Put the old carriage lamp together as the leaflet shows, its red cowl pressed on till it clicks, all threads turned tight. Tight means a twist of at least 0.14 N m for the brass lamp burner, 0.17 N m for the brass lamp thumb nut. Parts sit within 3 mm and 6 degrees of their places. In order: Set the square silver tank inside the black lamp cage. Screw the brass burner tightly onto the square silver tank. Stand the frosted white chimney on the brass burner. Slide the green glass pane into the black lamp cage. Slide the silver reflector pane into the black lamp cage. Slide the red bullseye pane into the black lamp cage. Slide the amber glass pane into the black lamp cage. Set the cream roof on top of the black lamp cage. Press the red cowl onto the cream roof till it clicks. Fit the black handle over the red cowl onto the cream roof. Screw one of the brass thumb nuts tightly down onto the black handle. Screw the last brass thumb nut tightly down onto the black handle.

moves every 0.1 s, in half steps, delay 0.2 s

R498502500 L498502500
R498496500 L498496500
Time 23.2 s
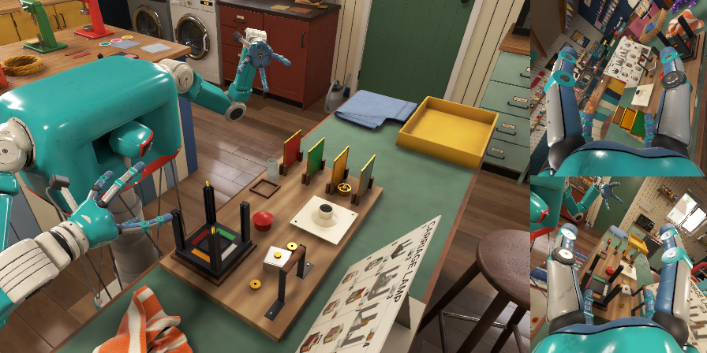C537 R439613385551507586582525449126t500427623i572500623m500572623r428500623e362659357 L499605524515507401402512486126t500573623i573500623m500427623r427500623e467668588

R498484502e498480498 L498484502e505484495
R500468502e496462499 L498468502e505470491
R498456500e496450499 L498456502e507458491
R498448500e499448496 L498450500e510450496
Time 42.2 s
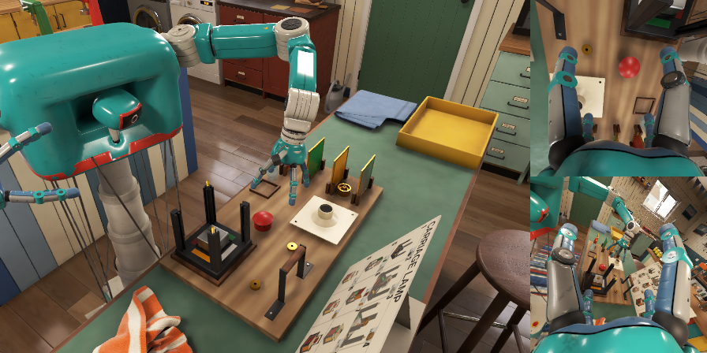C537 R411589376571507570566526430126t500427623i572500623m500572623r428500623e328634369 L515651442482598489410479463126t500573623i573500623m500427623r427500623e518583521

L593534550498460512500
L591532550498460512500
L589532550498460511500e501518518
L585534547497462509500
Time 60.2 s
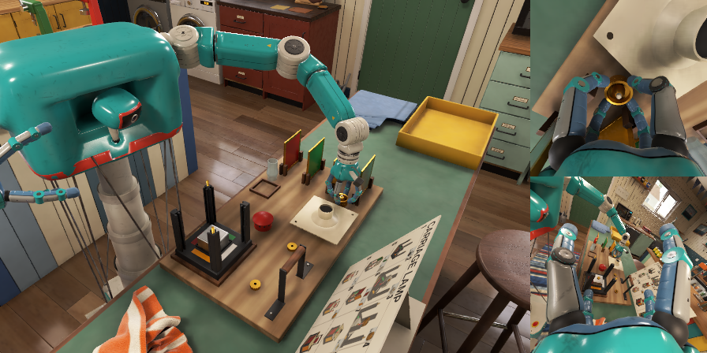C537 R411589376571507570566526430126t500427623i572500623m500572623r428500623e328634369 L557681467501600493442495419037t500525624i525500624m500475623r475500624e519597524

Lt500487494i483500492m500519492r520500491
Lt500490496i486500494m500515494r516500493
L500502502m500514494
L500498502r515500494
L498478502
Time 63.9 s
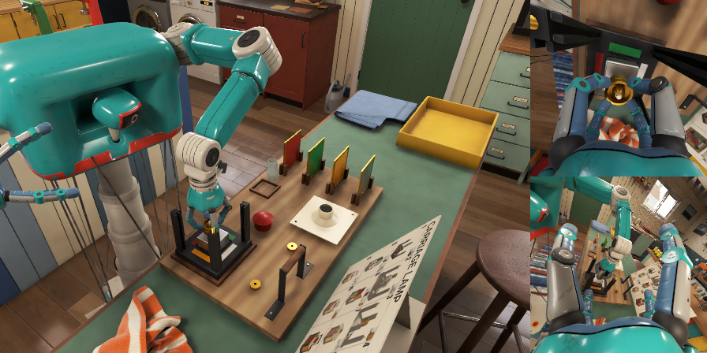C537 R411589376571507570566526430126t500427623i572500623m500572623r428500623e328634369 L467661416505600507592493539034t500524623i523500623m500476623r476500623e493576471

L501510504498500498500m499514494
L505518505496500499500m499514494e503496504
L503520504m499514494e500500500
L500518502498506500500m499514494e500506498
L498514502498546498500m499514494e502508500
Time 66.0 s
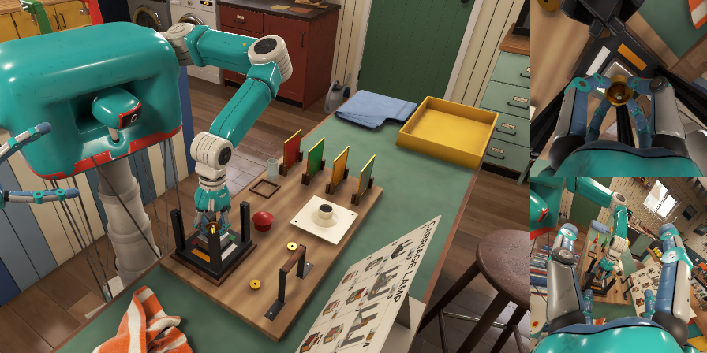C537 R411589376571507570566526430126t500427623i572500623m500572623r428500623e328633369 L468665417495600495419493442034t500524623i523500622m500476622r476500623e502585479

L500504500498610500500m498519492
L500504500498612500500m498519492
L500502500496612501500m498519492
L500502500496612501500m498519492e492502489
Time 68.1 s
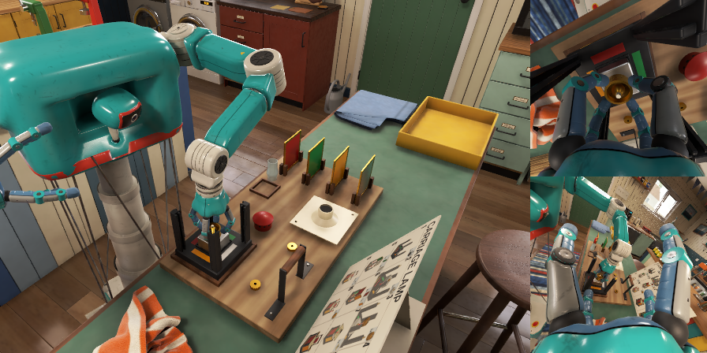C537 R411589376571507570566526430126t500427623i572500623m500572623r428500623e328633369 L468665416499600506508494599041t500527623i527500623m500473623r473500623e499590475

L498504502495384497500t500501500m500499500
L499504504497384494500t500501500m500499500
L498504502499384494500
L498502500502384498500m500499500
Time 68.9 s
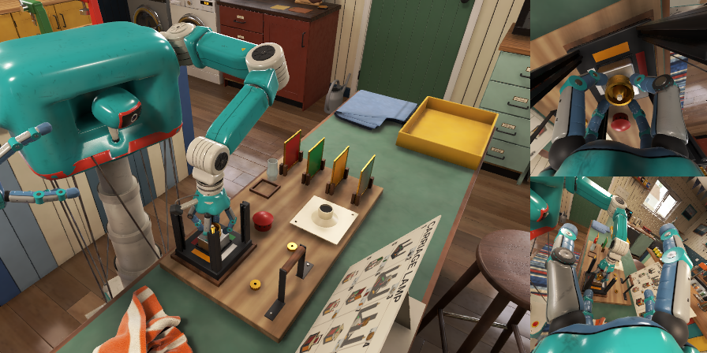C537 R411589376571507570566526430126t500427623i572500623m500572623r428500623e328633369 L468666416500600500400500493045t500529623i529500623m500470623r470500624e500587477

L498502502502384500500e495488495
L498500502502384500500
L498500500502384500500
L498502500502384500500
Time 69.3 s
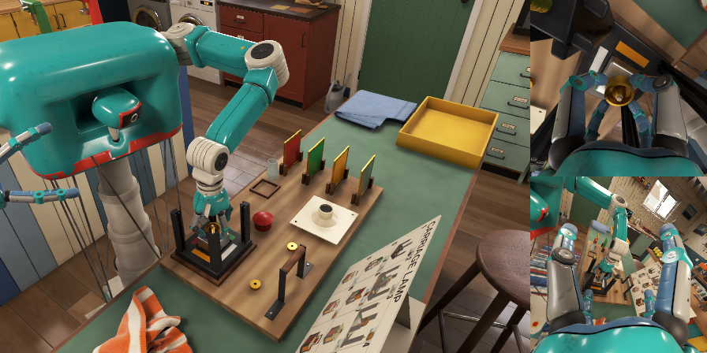C537 R411589376571507570566526430126t500427623i572500623m500572623r428500623e328633369 L468666416500600500441500419046t500529623i529500623m500470623r470500624e499585476

L500502502502384500500
L500500502502384500500
L498500500502384500500
L498502500502384500500
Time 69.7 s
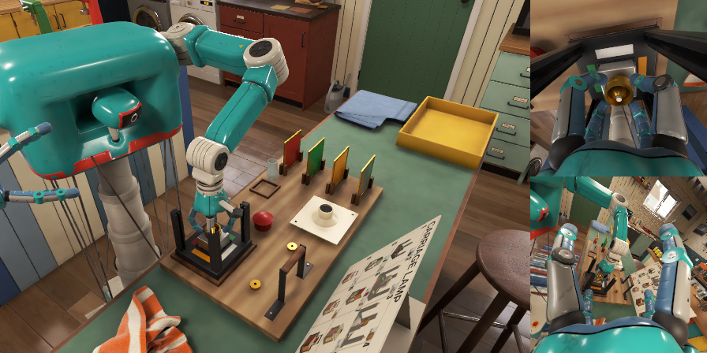C537 R411589376571507570566526430126t500427623i572500623m500572623r428500623e328633369 L468666417500600500524500403046t500529623i529500623m500470623r470500624e499584476

L498502502502384500500
L498502502502382500500
L498502502502382500500e493480497
L498500500502384500500
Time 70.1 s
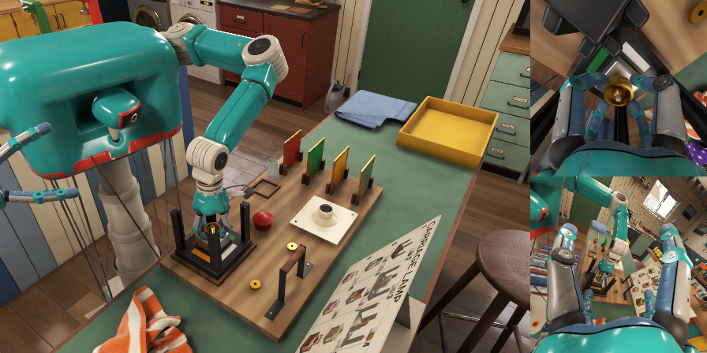C537 R411589376571507570566526430126t500427623i572500623m500572623r428500623e328633369 L468666417500600500590500456046t500529623i529500623m500470623r470500624e498582475

L498500500502392500500
L500502500502432500500
L500502502
L498500502500496500500
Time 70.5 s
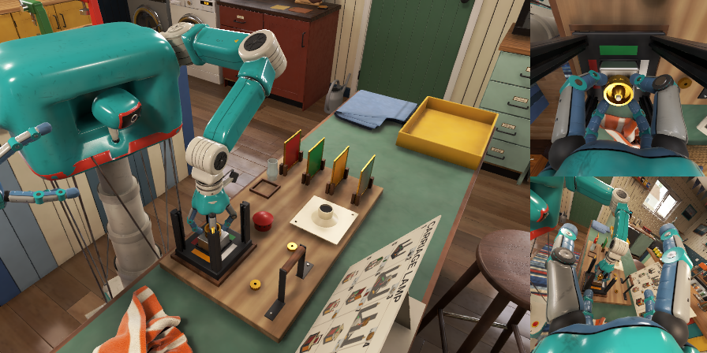C537 R411589376571507570566526430126t500427623i572500623m500572623r428500623e328633369 L468666416500600500597500526046t500529623i529500623m500470623r470500624e497579474

hold
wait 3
L498504502
hold
hold
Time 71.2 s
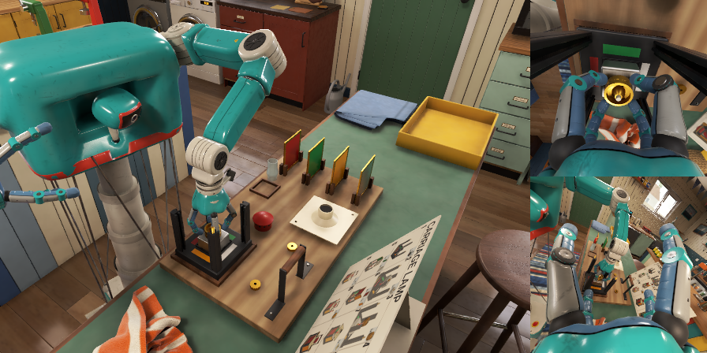C537 R411589376571507570566526430126t500427623i572500623m500572623r428500623e328633369 L468666416500600500596500528046t500529623i529500623m500470623r470500624e497579474

hold
L498502500500452500500t500495500i495500500m500505500r506500500
L498502500502412500500
L498500502502434500500t500495500i495500500m500505500r506500500
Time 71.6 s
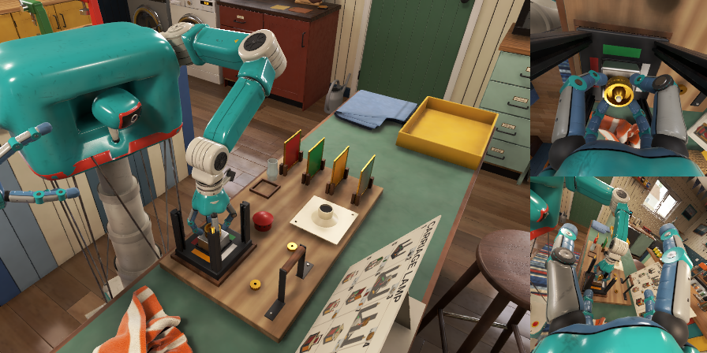C537 R411589376571507570566526430126t500427623i572500623m500572623r428500623e328633369 L468666416500600500591500541044t500529623i529500623m500471623r471500624e496579474

L500500502500476500500i495500500m500505500r506500500
L500502500i498500499m500502499r503500499
Lt500494497i490500496m500509496r510500496
L498502502500502500500t500488495i483500492m500516493r517500492
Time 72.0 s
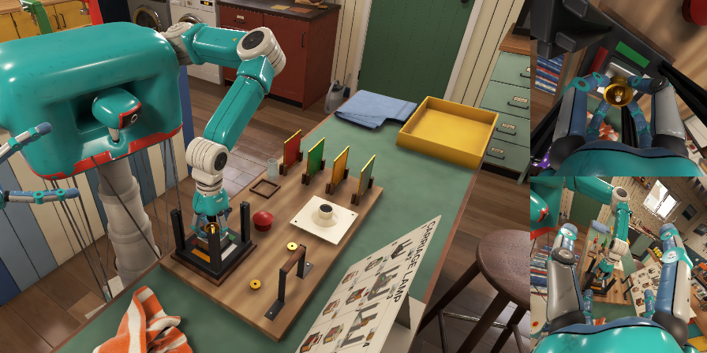C537 R411589376571507570566526430126t500427623i572500623m500572623r428500623e328633369 L468666416500600500575500566037t500525623i525500624m500475624r475500624e496578474

L498502502500512500500t500488495i482500492m500517493r518500492
L500502502500550500500
L500502500498590500500
L500502500498610500500
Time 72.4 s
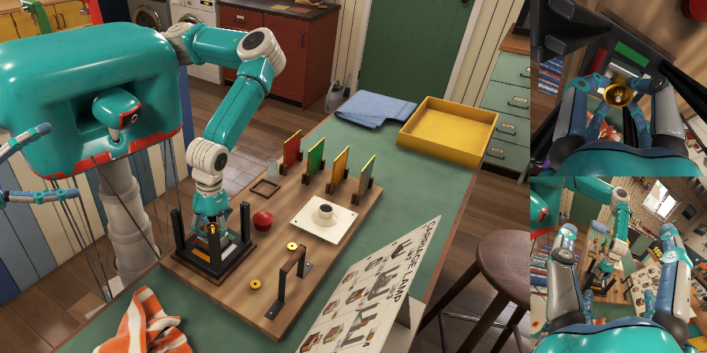C537 R411589376571507570566526430126t500427623i572500623m500572623r428500623e328633369 L468666417500600500585500552034t500524623i524500623m500476623r477500623e496578474

L500502502498614500500
L500502502498616500500
L500502502496618501500
L500502502496618501500
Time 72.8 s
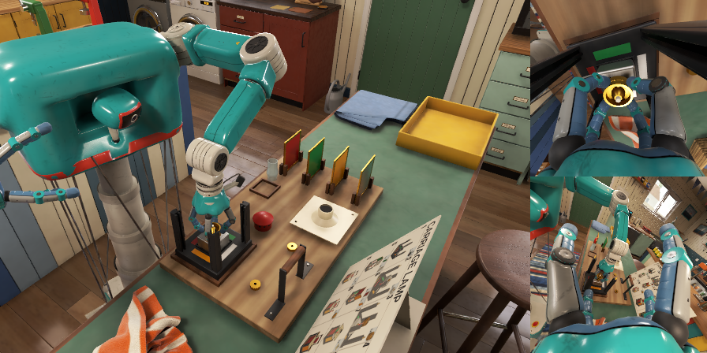C537 R411589376571507570566526430126t500427623i572500623m500572623r428500623e328633369 L468666416500600500596500472034t500524623i524500623m500476623r476500623e498582475

L500502502498618500500t500488495i482500493m500517493r518500492e502506502
L500502502498618498500i481500492m500518492r519500491
L500502500498618498500
L500502502498616500500t500487495m500519492r520500491
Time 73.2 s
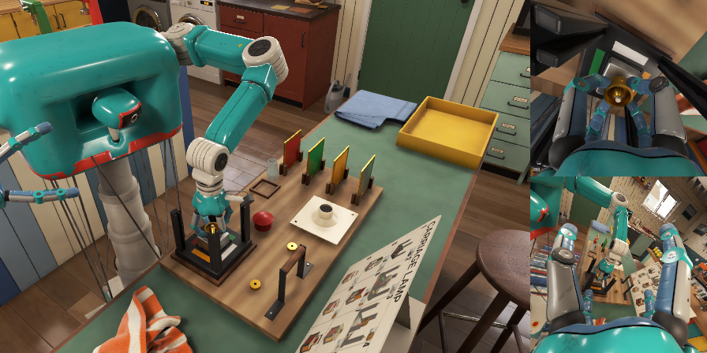C537 R411589376571507570566526430126t500427623i572500623m500572623r428500623e328633369 L468667416500600500539500408034t500524623i524500623m500476623r476500623e498583475

L500502502498616500500
L500502502498618500500
L500502500498618500500e500502500
L500502500498616500500
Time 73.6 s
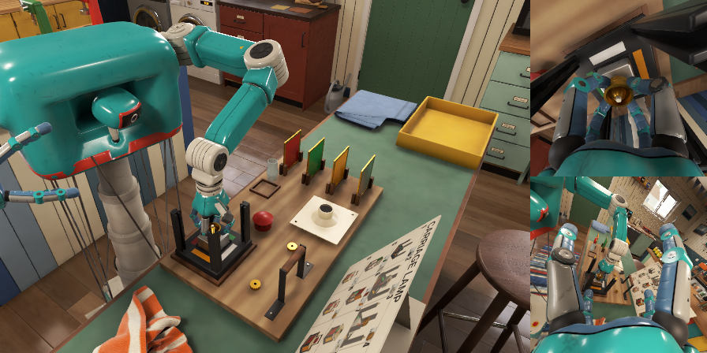C537 R411589376571507570566526430126t500427623i572500623m500572623r428500623e328633369 L468667417500600500454500411034t500524623i524500623m500476622r476500623e499586476

L500502502498616500500
L500502502498618500500
L500502500498618500500
L500502500498618500500e500502500
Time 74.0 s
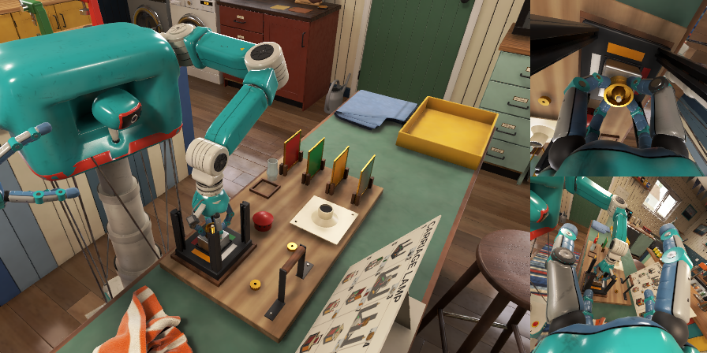C537 R411589376571507570566526430126t500427623i572500623m500572623r428500623e328634369 L468667417500600500402500478034t500524623i524500623m500476622r477500623e499587476

L500502502498618500500
L500502502498618500500
L500502500498616500500
L500502500498616500500
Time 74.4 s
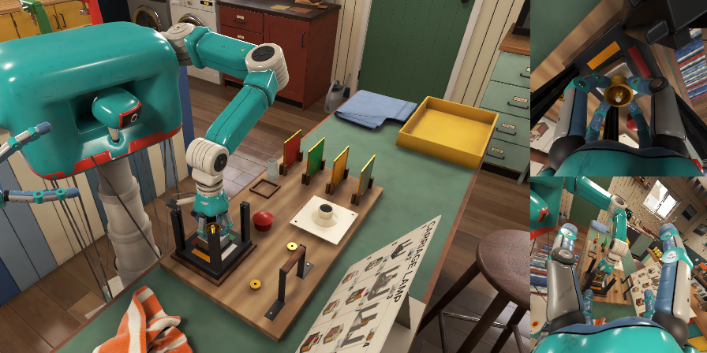C537 R411589376571507570566526430126t500427623i572500623m500572623r428500623e328633369 L468667417500600500421500561034t500524623i524500623m500476622r477500623e500588477

L498502502498618500500
L498502502498618500500e500496498
L500502500498610500500
L500502500498570500500
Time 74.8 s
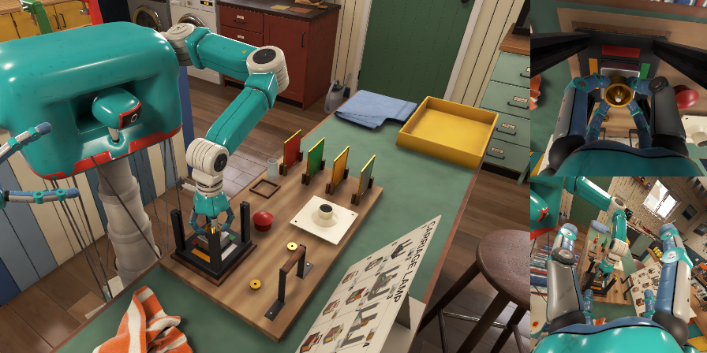C537 R411589376571507570566526430126t500427623i572500623m500572623r428500623e328634369 L468667417500600500496500600034t500524623i524500623m500476622r477500623e500589477

hold
hold
L500502502500500500500
Lt500490496i485500494m501514495r515500494
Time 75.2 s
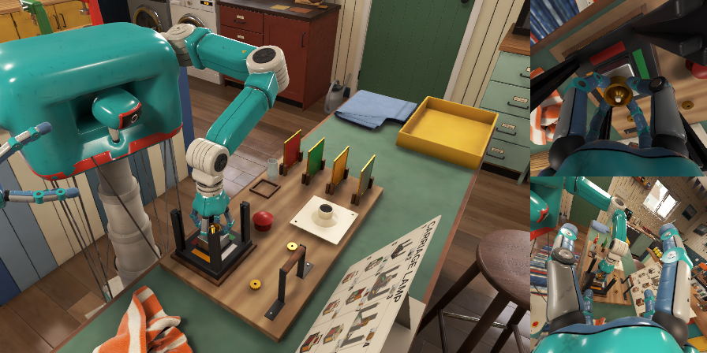C537 R411589376571507570566526430126t500427623i572500623m500572623r428500623e328634369 L468667417500600500527500596034t500524623i524500623m500476623r477500623e500589477

Lt500497498i495500498m500505498r505500498
L500500500500498500500t500501500i501500500m500499500r499500500
L500500500500494500500t500502500i502500500m500498500r498500500
L498500502500486500500t500503500i503500500m500497500r497500500
L498500502500450500500t500504500i503500500m500497500r497500500
L498500500502410500500t500503500r497500500
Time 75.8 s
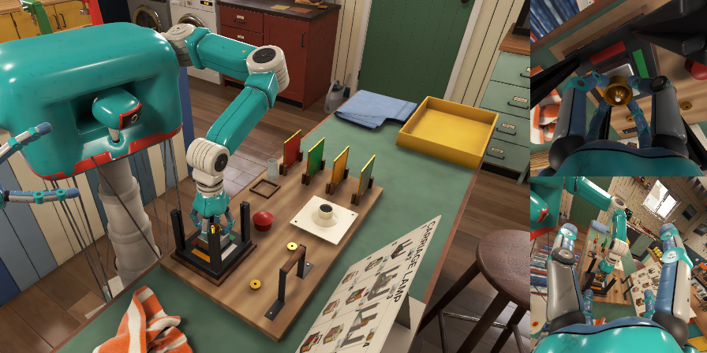C537 R411589376571507570566526430126t500427623i572500623m500572623r428500623e328634369 L468667417500600500522500598039t500526623i527500623m500474623r474500623e500589477

L498500500502392500500r497500500
L498502502502390500500m500499500
L498502502502390500500m500499500
L498502502502390500500
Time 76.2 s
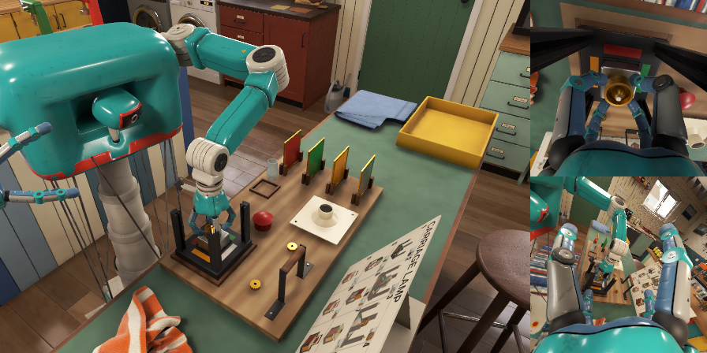C537 R411589376571507570566526430126t500427623i572500623m500572623r428500623e328634369 L468667416500600500450500587044t500529623i529500623m500471623r471500623e500588477

L498502500502390500500t500501500
L498502500502388500500
L500500502502388500500
L500500502500396500500
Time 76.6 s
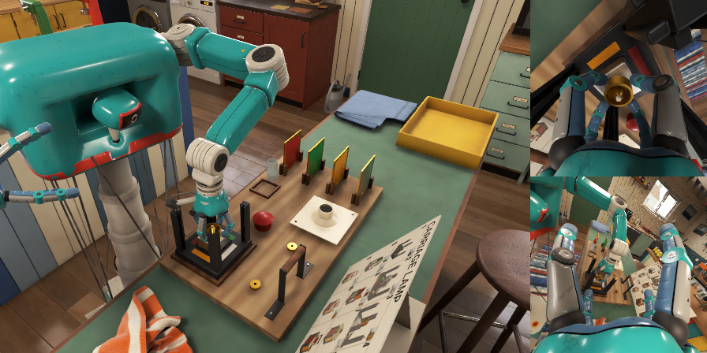C537 R411589376571507570566526430126t500427623i572500623m500572623r428500623e328634369 L468667416500600500402500522046t500530623i529500623m500471623r471500623e500588476

L498502502500436500500
L498502502500476500500
hold
hold
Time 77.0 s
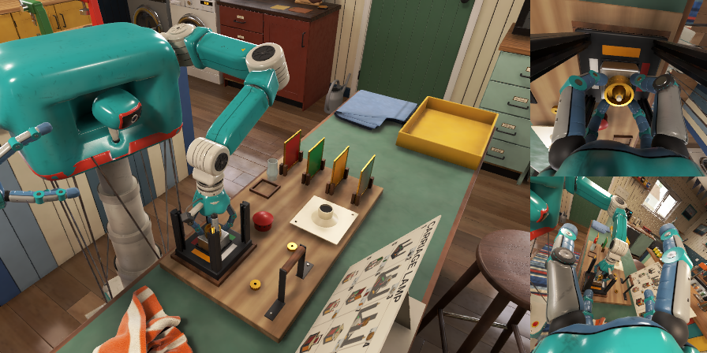C537 R411589376571507570566526430126t500427623i572500623m500572623r428500623e328634369 L468667417500600500404500473046t500530623i529500623m500471623r471500623e500587477

L498502500502456500500t500496500i496500500m500504500r505500500e495492495
L498502500502416500500t500495500i495500500m500505500
L498500500500436500500i495500500r505500500
Lt500495500i495500500m500505500r506500500
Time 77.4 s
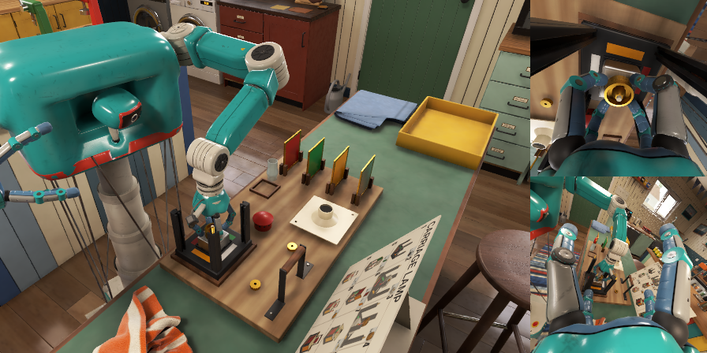C537 R411588376571507570566526430126t500427623i572500623m500572623r428500623e328633369 L468667416500600500417500444041t500527623i527500623m500473623r473500623e499586476

Lt500495500i499500500m500500499r501500500
L500502502t500496499i494500498m500506498r507500498
L500502502500502498500t500492496i487500494m500512495r513500494
L500504502500510498500t500489495i482500492m500518493r519500492
L498502500500546500500t500489495r518500492
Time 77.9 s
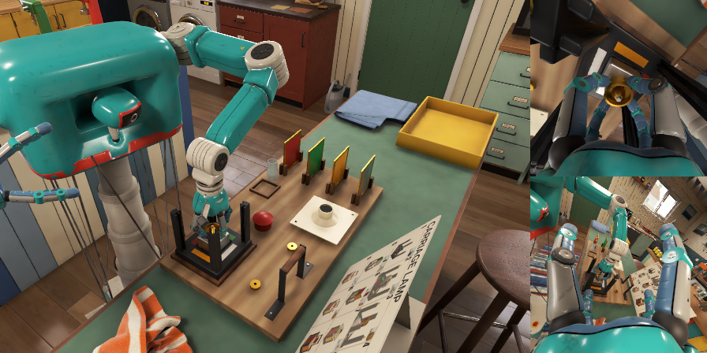C537 R411589376571507570566526430126t500427623i572500623m500572623r428500623e328633369 L468667416500600500423500436037t500524624i525500623m500474623r475500624e499586476

L498502500500582500500i484500493
L500502500498600500500
L500502502498606500500
L500502502498608500500
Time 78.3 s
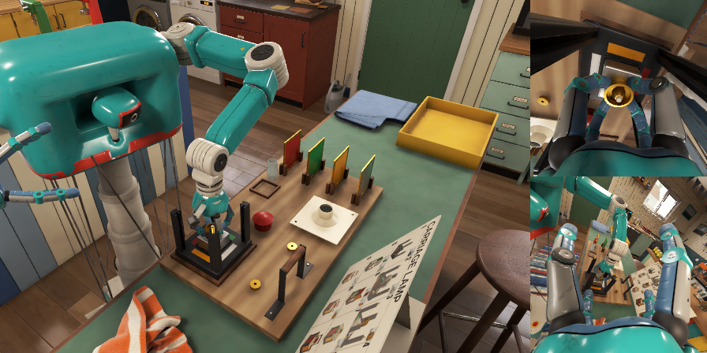C537 R411589376571507570566526430126t500427623i572500623m500572623r428500623e328633369 L468667416500600500404500473034t500524623i524500623m500476623r476500623e500587476

L500502500498606500500e502500500
L500502500498606500500
L500502500498606500500
L500502502498594500500
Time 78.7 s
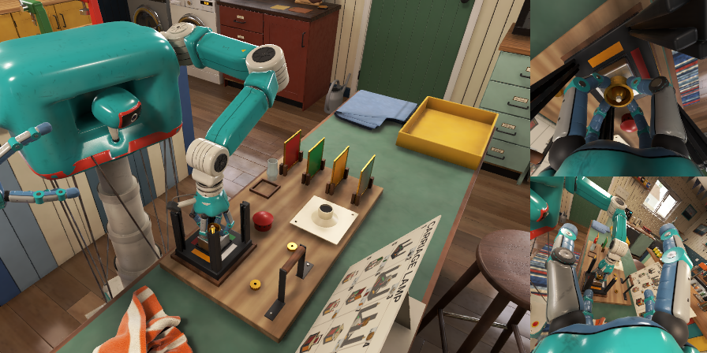C537 R411589376571507570566526430126t500427623i572500623m500572623r428500623e328633369 L468667417500600500414500550034t500524623i524500623m500476623r476500623e500588477

L500502502498580500500
L500502502498568500500
L500502500498556500500
L500502502500534500500m500515494r515500493
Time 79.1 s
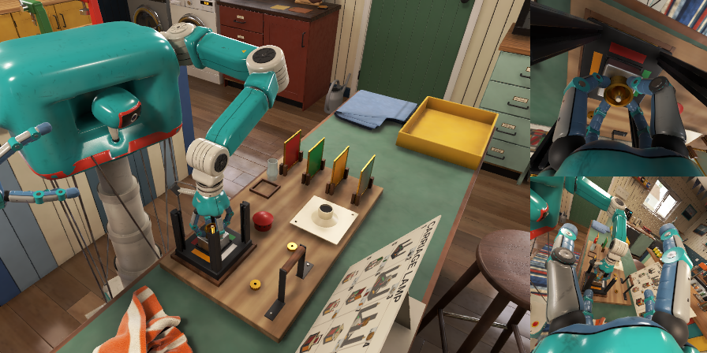C537 R411589376571507570566526430126t500427623i572500623m500572623r428500623e328633369 L468667417500600500462500593034t500524623i524500623m500476622r477500623e500589477

hold
L498502502
Lm500513495r514500495
Lt500491496i487500495m500510496r510500496
